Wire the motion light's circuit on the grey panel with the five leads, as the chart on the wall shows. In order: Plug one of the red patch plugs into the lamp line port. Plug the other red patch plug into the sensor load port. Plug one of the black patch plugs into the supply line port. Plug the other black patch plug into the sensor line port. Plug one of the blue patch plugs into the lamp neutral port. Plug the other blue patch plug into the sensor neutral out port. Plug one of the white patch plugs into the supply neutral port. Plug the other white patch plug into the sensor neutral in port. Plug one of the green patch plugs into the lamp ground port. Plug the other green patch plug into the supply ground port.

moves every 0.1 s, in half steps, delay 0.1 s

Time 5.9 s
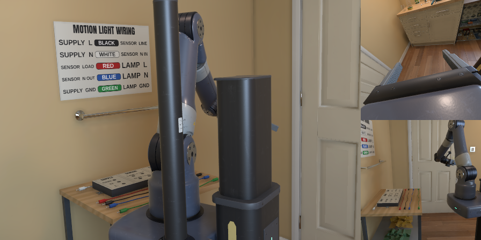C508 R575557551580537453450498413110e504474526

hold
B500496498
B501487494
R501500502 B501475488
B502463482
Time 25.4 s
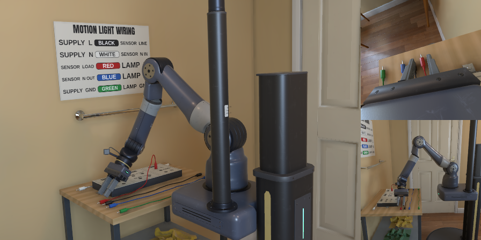C508 R419622592447572455435500576033e479503595

R503526500
R503520500
R503512500
hold
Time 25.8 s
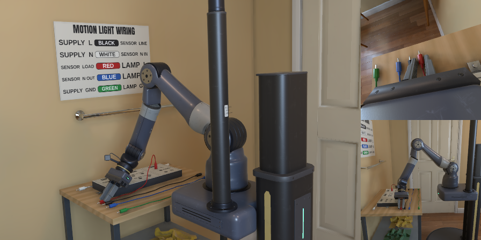C508 R419627593447572455435500576022e476507597

hold
hold
R502502499499500498478
hold
hold
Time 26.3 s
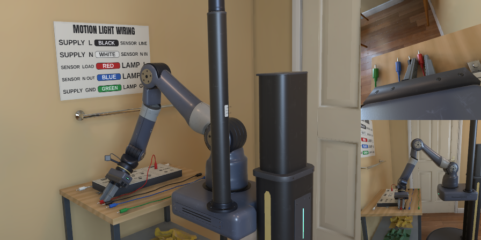C508 R419627593447572455435500576017e476508597

hold
hold
hold
R505486496502500496500
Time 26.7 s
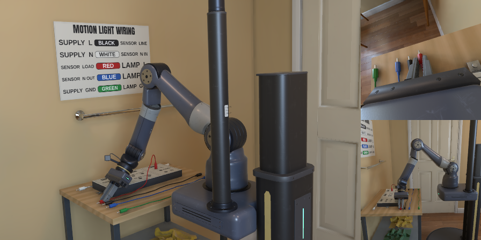C508 R419627593447572455435500576012e476508597

R504468499505500494500
R502454506510500487500
R503452513517500479500
R503452523523500475500
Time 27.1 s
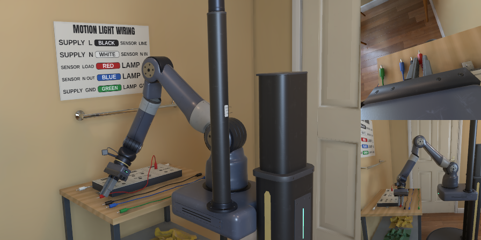C508 R420620594453578459435501576012e479502593

R504454535525500473500
R507460545524500472500
R508464554524500472500
R513468563525500471500
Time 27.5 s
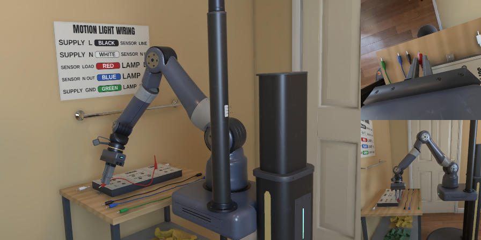C508 R420611602471592475435500576012e482494586

R520472565525500471500
R527476568527500472500
R533478570527500472500
R542480571525500471500
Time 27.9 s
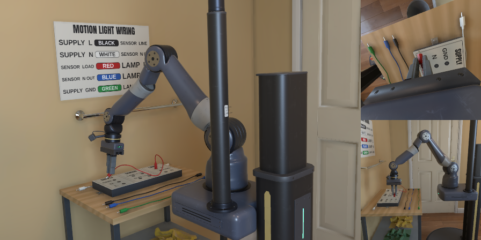C508 R425605617491599493435500576012e483492584

R548484569525500471500
R553488566525500471500
R557490562524500472500
R561492557524498472500
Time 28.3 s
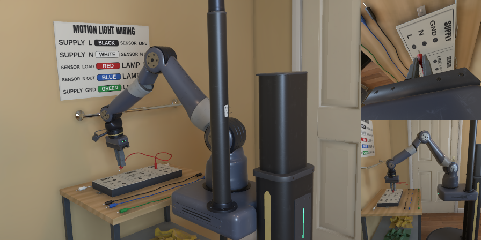C508 R435602632513598512436500577012e482493585

R566496553525498471500
R564502544525500471500
R565506539525500471500
R559512531524500472500
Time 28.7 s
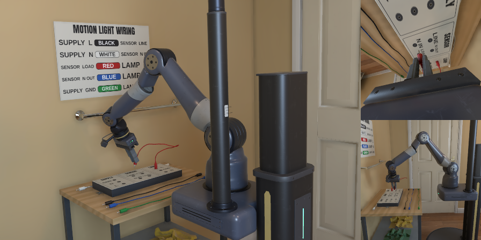C508 R449601643534589530435500576012e482495587

R553516523524500472500
R539520515522498476500
R528524511519498478500
R519526505513500485500
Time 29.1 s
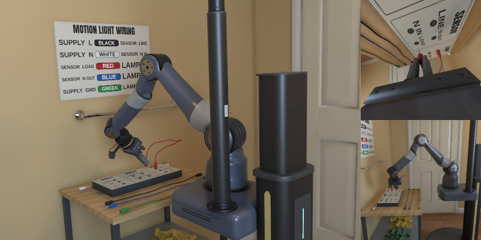C508 R458605648550575544435499576012e477500589

R511528502507500492500
R506524498
R503516500
R502508499500500500500
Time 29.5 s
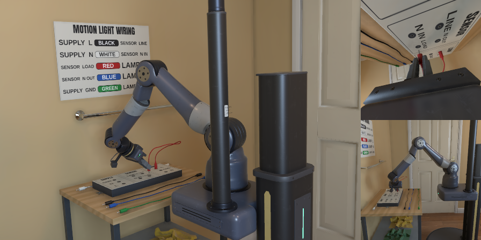C508 R460611648554570547435500576012e473505590

R502502499
hold
hold
hold
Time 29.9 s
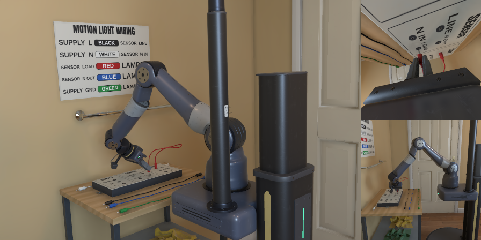C508 R460612648554569547435500576012e473506590

R504502502
R504506502
R504508502
R503510500
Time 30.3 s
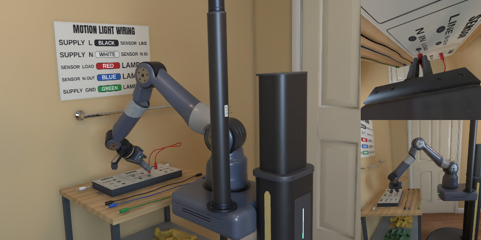C508 R461613649554569547435500576012e473507591

R502516499
R502520499
R503522498
R503522498
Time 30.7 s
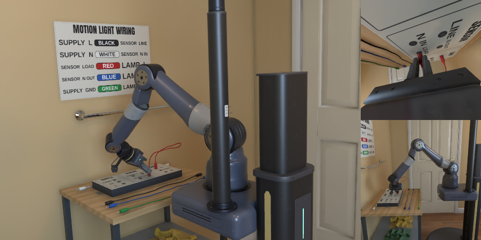C508 R461615649555569548435499576012e471509591

R503526500
R503524500
R504520499
hold
R504512499
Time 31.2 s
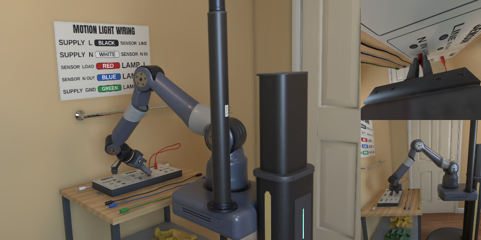C508 R461617649555568548435499576013e470510592

R504506499
R504502499
R504500499
hold
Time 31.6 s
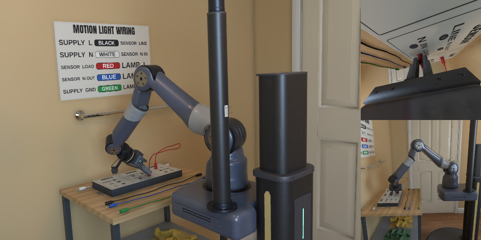C508 R461617649554569548435499576013e471509592

hold
R503500500498500501512
hold
hold
R502498499
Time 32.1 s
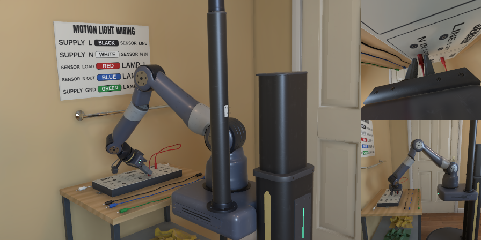C508 R461617649554570547435499576023e471509592

R497490492
R485478484
R477468477496500505500
R474462472487500515500
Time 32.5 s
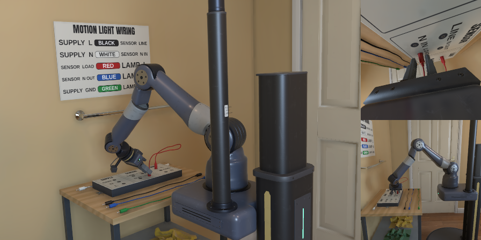C508 R459615647554570547435500576025e471508590

R476464468480502523500
R476470465478502527500
R476478463475500529508
R476482455475500529500
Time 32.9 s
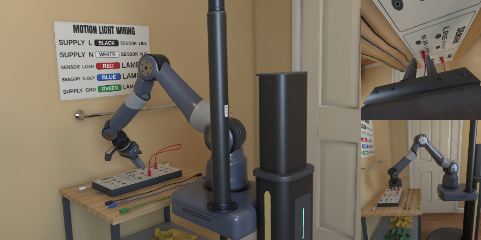C508 R453608641543582537435499576025e477499586

R475486451475500529500
R473490448475500529500
R472492443475500529500
R472494441473500528500
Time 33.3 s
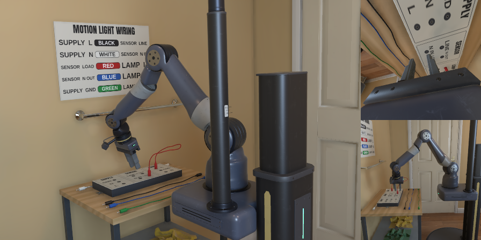C508 R446605629520596518435499576033e486490583

R470498437473500528500
R468500439475500529500
R469504436475500529500
R469506436475500529500
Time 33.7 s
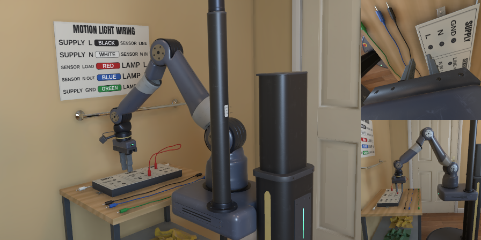C508 R440604617501600501435500576033e489487581

R470508437475500529500
R471510439473500528500
R474512442473500528500
R476516448475500529500
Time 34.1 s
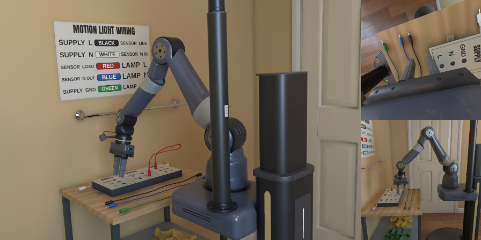C508 R433606603480596483435500576033e490486581

R478520454475500529500
R481524459475500529500
R485526467476500528500
R489526476477500525500
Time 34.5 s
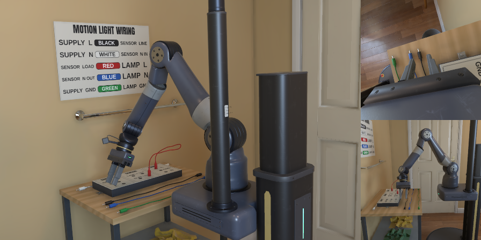C508 R427611592460585466435500576033e487490585

R493526485483500521500
R497528492490500513500
R499526496
R502520499
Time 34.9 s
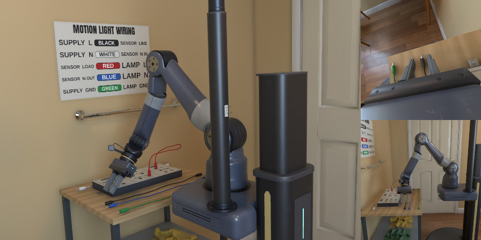C508 R425617589448573455435500576033e482498592

R502512499
R502504499
hold
hold
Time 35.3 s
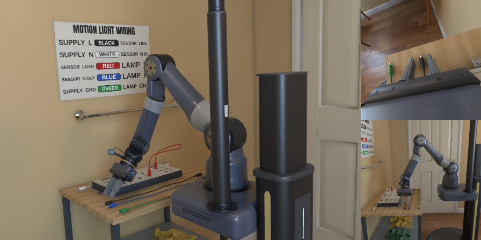C508 R425620588448573455435500576033e481500593

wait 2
R504510499500500503500
R506522501500500503489
R506526501
R504524499
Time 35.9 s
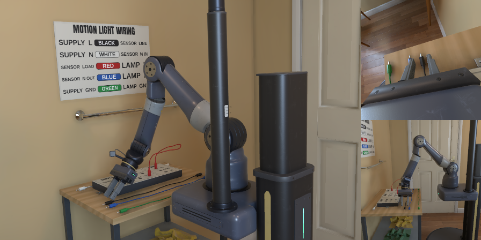C508 R426623588447572455435500576032e480502595

R504520499
R500512500
hold
hold
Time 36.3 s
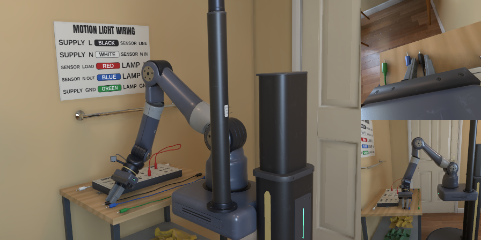C508 R426627588447572455435500576021e478506597

R502502499500500500479
hold
hold
hold
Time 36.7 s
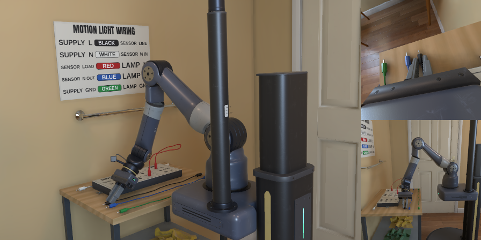C508 R426627589447572455435499576013e478506597

hold
hold
R502484499502500496500
R503468500505498494500
R502456503513498487500
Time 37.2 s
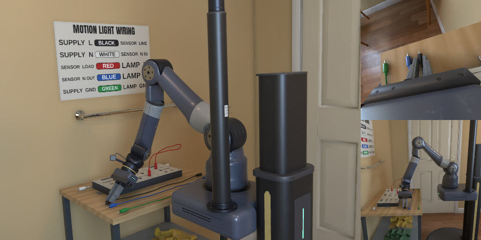C508 R426625589448573456435500576013e478504596

R504452505518498481500
R506450511523500475500
R506456518525500473500
R507460525526498475500
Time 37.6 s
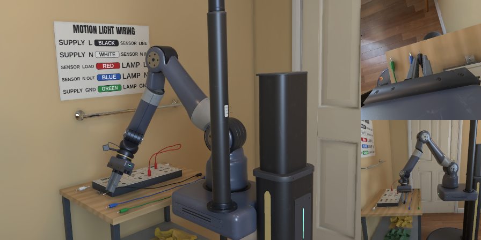C508 R427615591461586467434499575013e483493586

R510464530526498475500
R512468536527498472500
R513472540527500472500
R513474540527500472500
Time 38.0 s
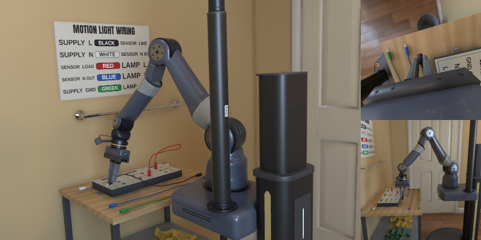C508 R429607599482598487433497574013e487487577

R514478542527498472500
R516480543527498472500
R514484545527500472500
R513486543527498472500
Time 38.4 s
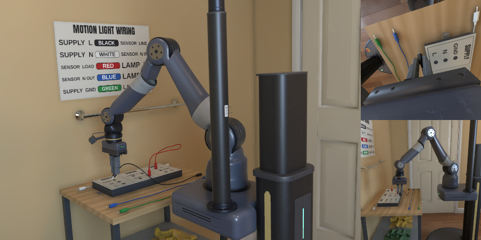C508 R431603607501600504432497573013e486487575

R514490542525498473500
R513492540525498473500
R512496539527498472500
R508500534527498472500
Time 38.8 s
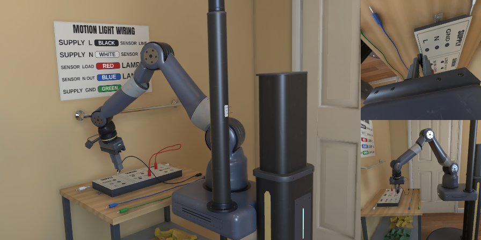C508 R433601616521595523430498572013e480490575

R507504530527498472500
R508510527527498472500
R507516522525500473500
R504520515522500476500
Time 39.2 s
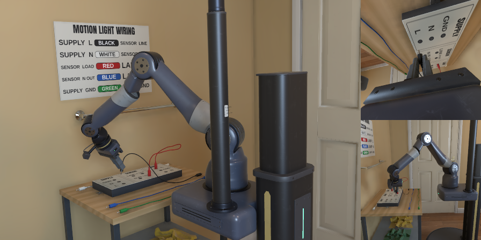C508 R435603623540582541429499571013e472498574

R502524509519498478500
R504526505513498485500
R504526502
R503522500502500499500
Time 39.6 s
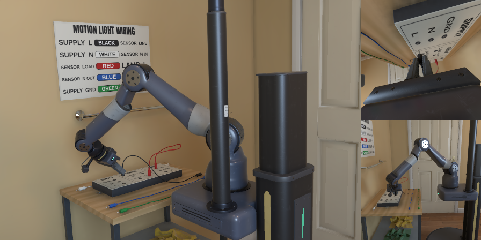C508 R435608625551570550429501570013e463508574

R503516500
R503510500
hold
hold
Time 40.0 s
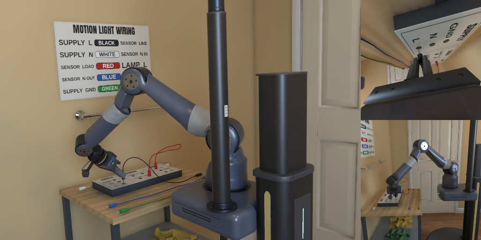C508 R435612625551570551429500570013e461511574

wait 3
R503500500
R501504502
R501508502
R503512500
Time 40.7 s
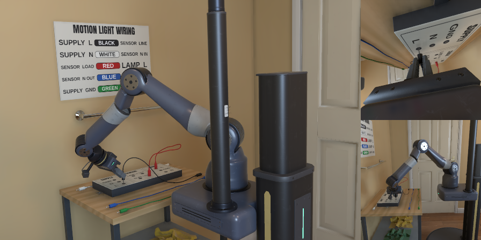C508 R435612625551570551429500570013e461512575

R503516500
R503518500
R503520500500500500500
R503520500
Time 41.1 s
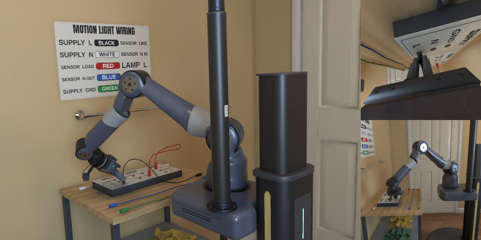C508 R435615625551569551429500570013e460514575

R503522500
R503520500
hold
hold
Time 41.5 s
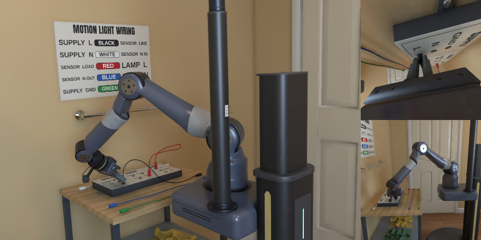C508 R435617625552568552429500571013e459516575

R504512499
R503504500
R503502500
R503498500
hold
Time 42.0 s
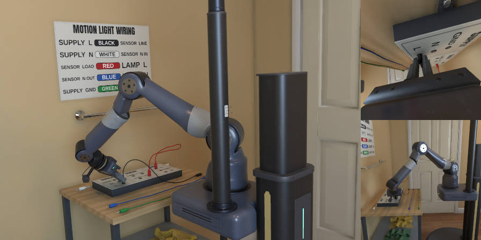C508 R435617625551569551429500570013e459515575

hold
hold
hold
R504498499
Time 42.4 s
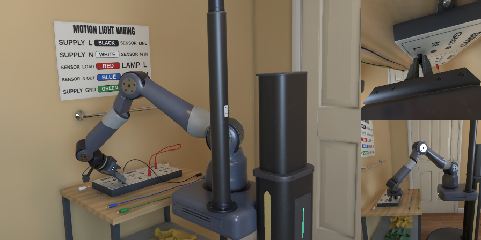C508 R435617625551569551429500570013e459515575

hold
hold
R506498501500500500512
hold
R503498500
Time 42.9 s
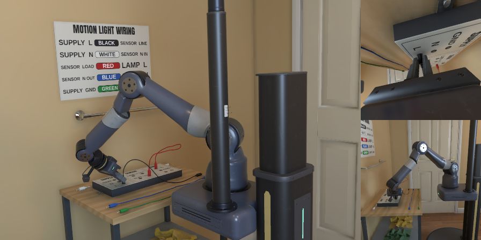C508 R435617625551569551429500570016e460514575

hold
R496490495
R489476486
R485466481496496498500
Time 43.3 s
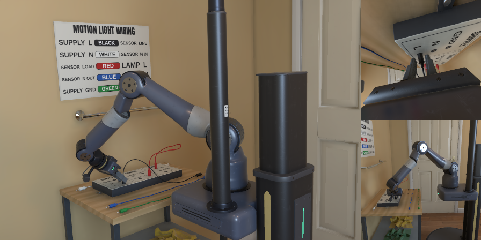C508 R435616625551569551429500570025e460514575

R489462483492486493500
R500464487487478490500
R508468491485474487500
R518468497483472485508
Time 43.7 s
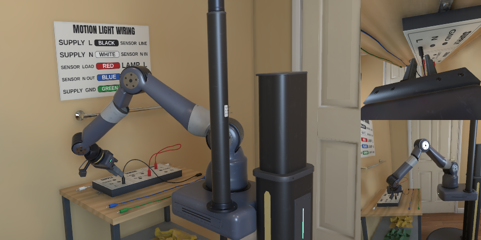C508 R432609621549570552423508563025e462509572

R526470501483470485500
R534472505483470485500
R538474506483472485500
R544474509483470485500
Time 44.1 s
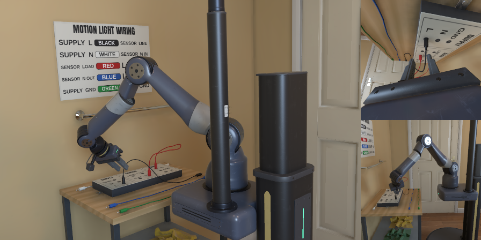C508 R437602621546571554413524542033e467501571

R548474511486470485500
R553474513486470485500
R554476514485470484500
R558476516487470483500
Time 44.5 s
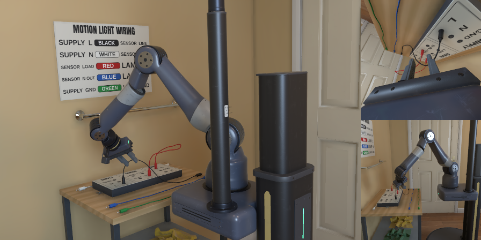C508 R449596624541573556409540515033e479490571

R559476518488470484500
R559476521488470484500
R560478522488470484500
R560480522487470483500
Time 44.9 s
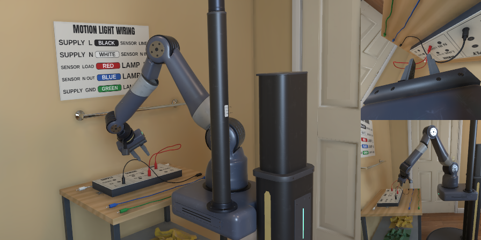C508 R460592627537573557414550492033e487484571

R559480525488470481500
R558482526488470481500
R559482528488470481500
R559482528488472481500
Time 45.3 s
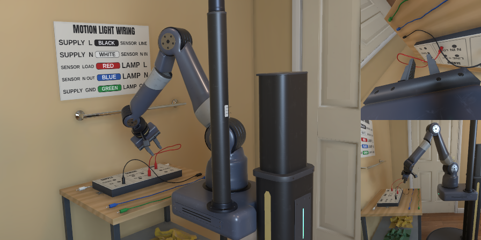C508 R472588632534574558426559468033e498479571

R557484529488472481500
R556488530490470480500
R554488532490472480500
R551490531490472480500
